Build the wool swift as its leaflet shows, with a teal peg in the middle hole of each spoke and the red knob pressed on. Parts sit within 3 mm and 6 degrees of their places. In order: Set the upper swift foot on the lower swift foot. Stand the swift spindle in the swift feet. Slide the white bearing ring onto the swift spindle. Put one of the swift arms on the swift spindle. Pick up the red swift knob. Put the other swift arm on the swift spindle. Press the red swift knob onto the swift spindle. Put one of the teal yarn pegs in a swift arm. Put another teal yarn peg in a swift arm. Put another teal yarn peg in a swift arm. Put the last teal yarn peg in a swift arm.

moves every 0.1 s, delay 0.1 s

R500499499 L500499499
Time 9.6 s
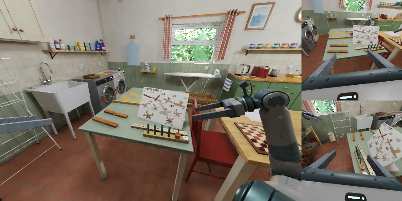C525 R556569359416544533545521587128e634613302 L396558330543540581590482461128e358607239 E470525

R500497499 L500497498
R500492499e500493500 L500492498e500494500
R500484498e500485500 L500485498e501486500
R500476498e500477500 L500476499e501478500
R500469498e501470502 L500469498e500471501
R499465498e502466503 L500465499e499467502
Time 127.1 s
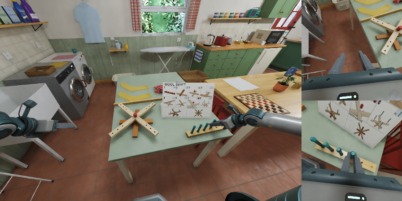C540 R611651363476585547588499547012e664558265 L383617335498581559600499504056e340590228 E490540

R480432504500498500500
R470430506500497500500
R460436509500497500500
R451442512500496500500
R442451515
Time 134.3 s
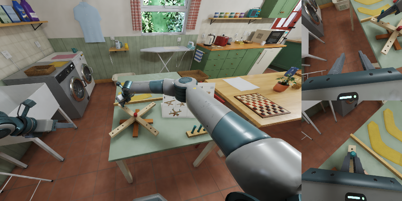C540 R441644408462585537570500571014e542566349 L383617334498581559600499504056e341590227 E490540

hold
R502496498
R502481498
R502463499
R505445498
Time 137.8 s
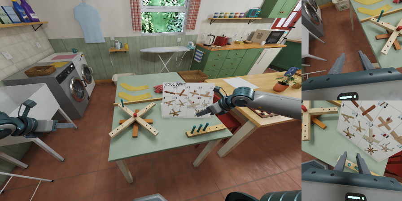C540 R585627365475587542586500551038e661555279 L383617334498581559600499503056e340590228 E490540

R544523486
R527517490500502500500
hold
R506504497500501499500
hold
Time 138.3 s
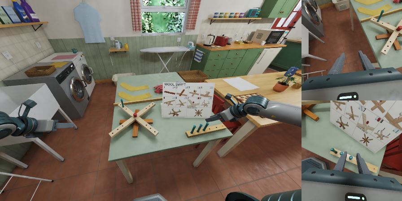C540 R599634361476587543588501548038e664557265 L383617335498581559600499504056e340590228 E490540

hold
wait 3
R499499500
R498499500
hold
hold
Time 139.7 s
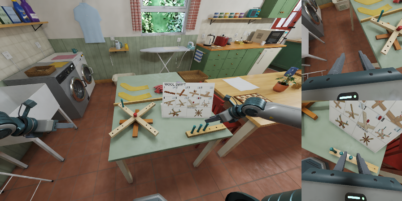C540 R598638361477587543588500547038e664557266 L383617335498581559600499504056e340590228 E490540

R500552498
R500543498
R500528498
hold
hold
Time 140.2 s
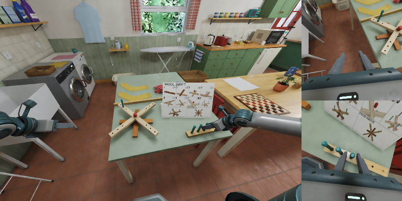C540 R598656360477587543588500547038e662559273 L383617334498581559600499504056e340590228 E490540

R500501499500500500462
hold
hold
hold
hold
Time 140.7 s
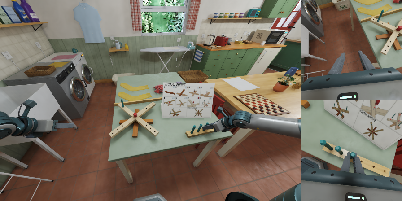C540 R598658360477587543588500547012e662559273 L383617335498581559600499504056e340590228 E490540

hold
R500493499
R500486499
R499476499
R499468499
R496455499
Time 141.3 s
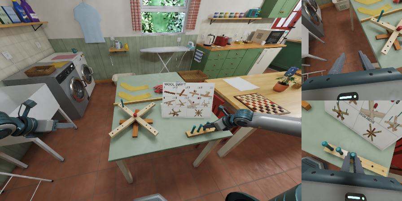C540 R598653360477587543588500547012e663559272 L383617335498581559600499504056e340590228 E490540

R492443499500499500500
R484435498500497499500
R475432497500496500500
R464435496500495500500
R455440496500495500500
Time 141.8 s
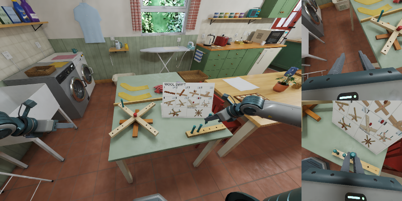C540 R593631360476587542587500549012e664557268 L383617335498581559600500504056e340590228 E490540

R445449496500494500500e490490536 Le500501500
R439457496500494500500
R432466496500493500500
R426472495500493500500
R425481495500493500500
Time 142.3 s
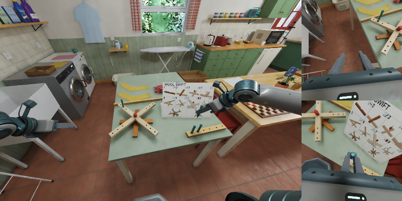C540 R572614359473587541583500556012e660553280 L383617335498581559600500504056e340590228 E490540

R424487495500494500500e465481568
R424492494500494500500
R424496495500494500500
R423500494500493501500
R423503495500493501500e442491565
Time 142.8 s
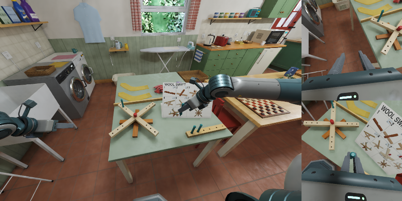C540 R543610357470588538578499562012e646547306 L383618334498581559600500504056e340590228 E490540

R424506494500493501500e439494561
R424508494500494501500e435495558
R425511494500494501500e430502554
R425512495501494501500e430503549
R425514495501494501500
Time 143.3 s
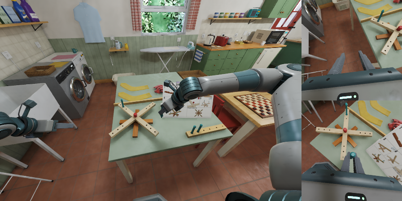C540 R513613356467588535573500569012e623544330 L383618334498581559600500504056e340590227 E490540

R426516494500493501500
R426517494500493501500e425512533
R427519494500494501500e427514529
R427520495501494501500e425515524
R428521495501494501500e426517519
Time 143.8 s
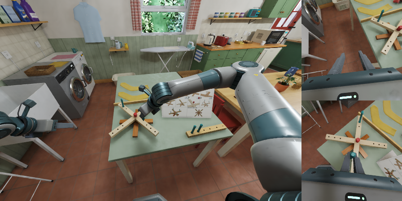C540 R485620354464588532566500575012e595547345 L383617334498581559600499504056e340590227 E490540

R428523495501493501500e429520515 Le501502501
R429524495500493501500e431521511
R431526495500493501500e434521507
R434528495500493501500
R444527496501494501500
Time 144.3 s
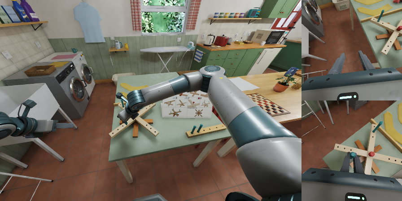C540 R457629352461588528560500580012e567553351 L383617334498581559600499504056e341590227 E490540

R456523497501494500500
R473516497
R487509498
hold
hold
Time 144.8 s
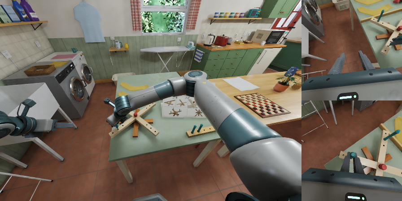C540 R443636351460588527555500584012e552559351 L383617334498581559600499504056e341590228 E490540

hold
hold
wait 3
R503499500
hold
hold
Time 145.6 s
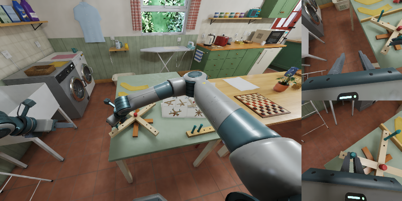C540 R443636352460587527555500584012e551560351 L383617334498581559600499504056e341590228 E490540

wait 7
R500500498500500501500
R500501498500500502500
R500504498
R500506499
R500508499
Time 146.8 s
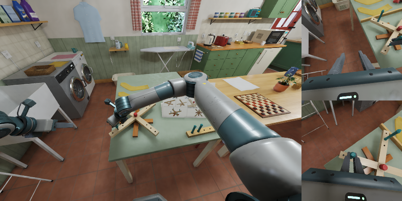C540 R443637351459587527555500584012e552561351 L383617334498581559600499504056e341590228 E490540

R500509499
R501510499
R501511499
R501510499
R501508499
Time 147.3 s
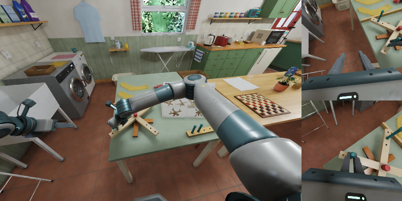C540 R443641351458587527555501584012e552564351 L383617334498581559600499504056e341590228 E490540

hold
hold
hold
hold
hold
hold
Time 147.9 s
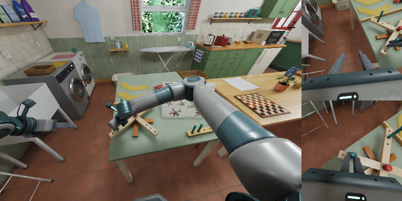C540 R442643351458587527555501584012e552566351 L383617334498581559600499504056e341590228 E490540

R501499499500500500526
hold
hold
hold
R502490499
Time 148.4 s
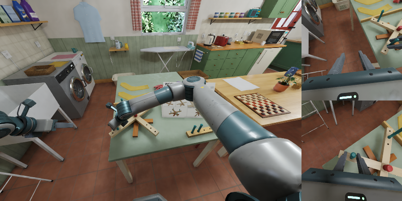C540 R442643351458587527555501584038e552566351 L383617334498581559600499504056e341590228 E490540

R502473499e502479502
R503453500
R506438500500501500500
R516433500500502500500
R531436500500504500500
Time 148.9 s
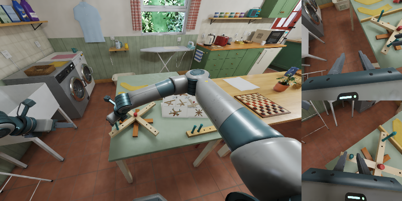C540 R443630351458587527555501583038e553558351 L383616334498581559600499504056e341590228 E490540

R547445501500506500500e542461498
R560457501500507500500e554468496
R569469502500507500500e562476493
R574479502500507500500e569486490
R577488502500507500500e571492486
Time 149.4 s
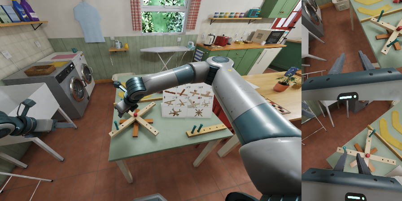C540 R462611352460586531561500579038e569544350 L383617334499581559600499503056e341590228 E490540

R579494502500507499500
R580499502500507499500
R580502502499507499500e574503473
R579505501499507500500e574506468
R579508501499507500500e575508463
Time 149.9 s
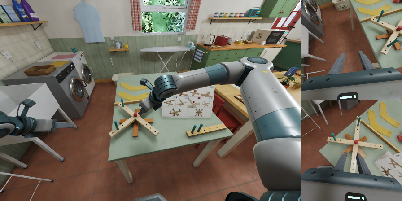C540 R492609354463586534568500573038e598542344 L383616334499581559600499503056e340590228 E490540

R579510501500507500500e572512459
R579511501500507499500e572512454
R578512501500507499500e567512450
R577514502500507499500e566514445
R577515502500507500500e563514439
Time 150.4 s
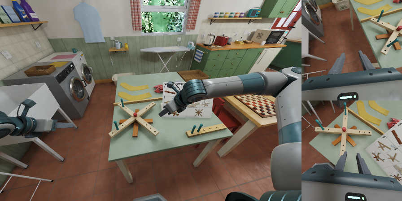C540 R522614355466587537575500566038e626546328 L383617334499581559600499503056e340590228 E490540

R577516502500507500500
R577517501500507500500
R577519501500507499500
R576520501500507499500
R576521501500507499500
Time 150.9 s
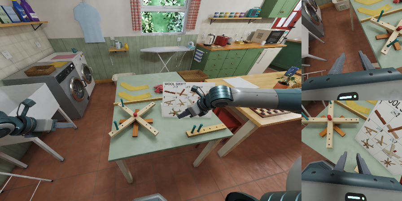C540 R551620356470587540580501559038e649552303 L383616334499581559600499503056e340590228 E490540

R575522502500508500500
R574524502500508500500
R567524501500508500500
R556524501500507499500
R541519500500506499500
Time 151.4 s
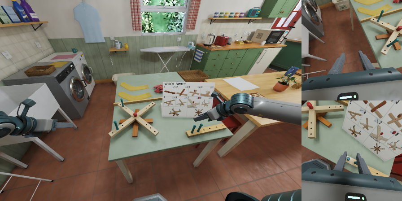C540 R578629358474587543586501551038e661556278 L383616335498581559600499503056e340590228 E490540

R524512500
hold
hold
hold
hold
hold
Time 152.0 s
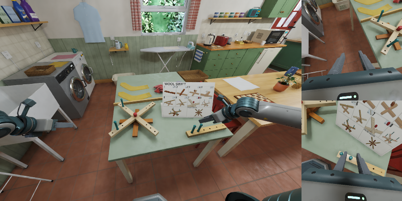C540 R587633358476587544588500547038e663557271 L383616335498581559600499504056e340590228 E490540

hold
R499499499
R498499499
hold
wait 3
R500515498
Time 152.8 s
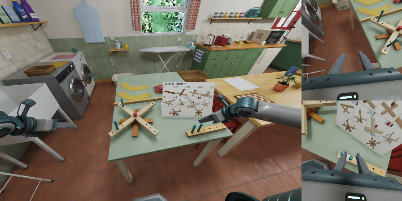C540 R586633358476587544588500547038e663557272 L383616335498581559600499504056e340590228 E490540

R500531498
R501548498
R501554499501501500500
R500552498
R500543498e495506518
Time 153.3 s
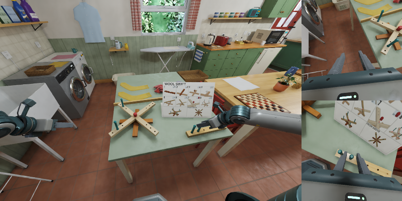C540 R586647358477587544588500547038e662559275 L383616335498581559600499504056e340590228 E490540

R500528497
R500514498
hold
R500501499500500500462
hold
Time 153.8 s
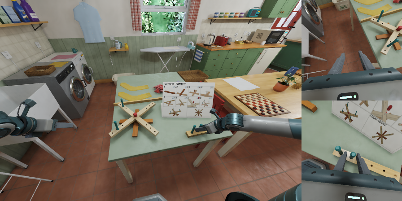C540 R586657357477587544588500547038e661560279 L383617334498581559600499504056e340590228 E490540

hold
hold
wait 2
R500492499
R500485499
R499475499
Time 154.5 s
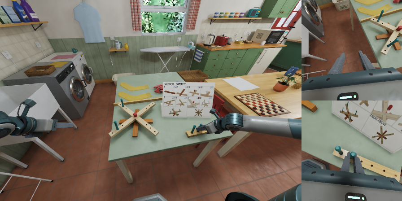C540 R586657357477587544588500547012e660560279 L383617334498581559600499504056e340590228 E490540

R498466500
R491454505
R482444511500499500500
R468443519
R456447525
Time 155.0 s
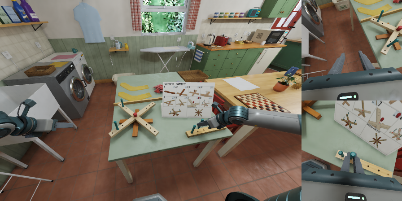C540 R584643359477587544588500547012e661558277 L383617335498581559600500504056e340590228 E490540

R445457531e475488561 Le500500501
R440466535500499500500e468488569
R436475538e461487573
R434481538e456488572
R433487539e451490570
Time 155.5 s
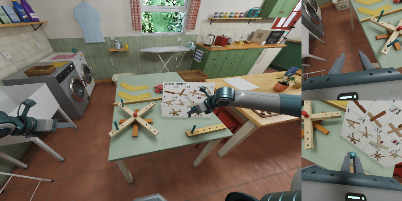C540 R565627371476587543588500548012e652554297 L383617334498581559600500504056e340590228 E490540

R432491540e445493568
R432496540501499500500e441496564
R431499540e439499559
R431503539e438501554
R432506539501499501500e436503549
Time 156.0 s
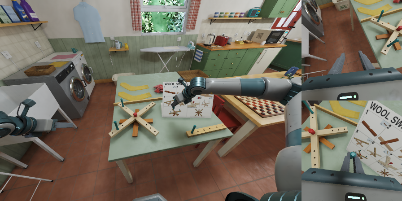C540 R539624386476587543587500549012e632551323 L383616334498581559600500504056e340590228 E490540

R433508539
R433512539
R434516539
R437519537501499500500
R448523531e441516524
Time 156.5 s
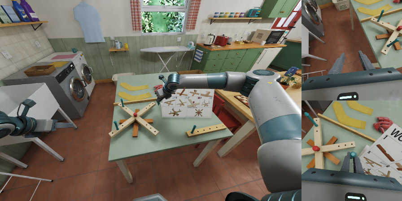C540 R513628402475587543587500549012e607553340 L383617334498581559600500504056e340590227 E490540

R461524523e455515516
R477519514
hold
hold
hold
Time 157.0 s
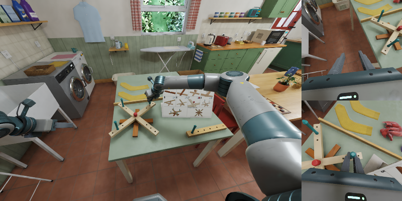C540 R497636410475587543587500550012e590558347 L383616334498581559600499504056e340589227 E490540

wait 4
R502499499
hold
hold
R502499500
hold
hold
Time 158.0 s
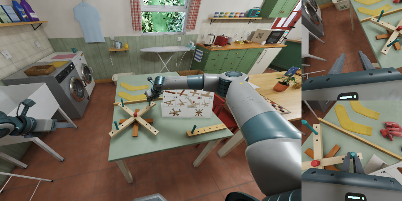C540 R497636411475587543587500550012e590558347 L383616334498581559600499504056e340589227 E490540

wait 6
R500501498
R500503498
R500505498
R500507498
R501508499
R501510499
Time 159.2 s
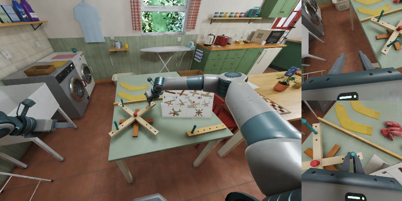C540 R497637411475587543587500550012e590559347 L383616334498581559600499504056e340589227 E490540

R501511499
R501511499
R501510499
R501508499
hold
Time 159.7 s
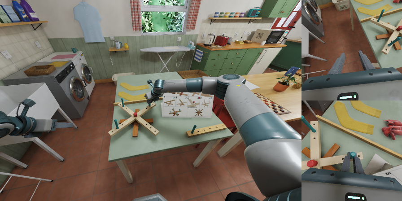C540 R497642411475587544587500550012e589562347 L383616334498581559600499504056e340589227 E490540

hold
hold
hold
R501499499500500501500
hold
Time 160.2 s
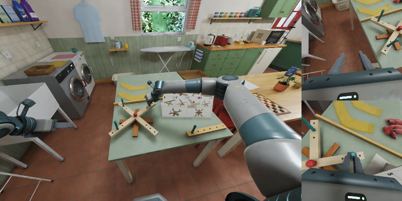C540 R497643411475587543587500550012e589563347 L383616334498581559600499504056e340590227 E490540

hold
hold
R501499499500500500526
hold
hold
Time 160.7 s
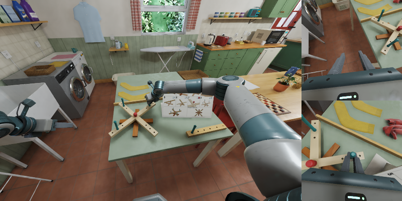C540 R497643411475586543587500550024e589563347 L383616334498581559600499504056e340589227 E490540

hold
R501497499
R501482499
R502465498
R510451493e514471497
R521448484499499500500
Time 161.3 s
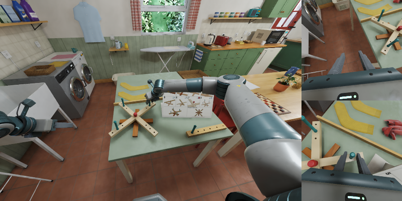C540 R497640411475586543587500550038e590561347 L383616334498581559600499504056e340589227 E490540

R537458473
R550472463499499499500
R559485457499499499500
R563492454e563492467
R565497453498499499500
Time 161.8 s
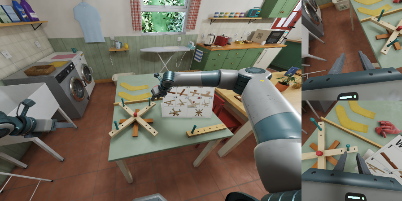C540 R510625401475587543586500551038e605552341 L383616334499581559600499503056e340589227 E490540

R565500452498498499500
R565502451
R565503451
R565505451498499499500
R565507451e556504441
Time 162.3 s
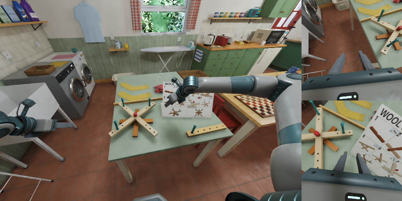C540 R535624384475587542585500552038e630551325 L383616334499581559600499503056e340590227 E490540

R564510452498499499500e551504439
R563511452
R562514453498498499500
R560517454
R551521461
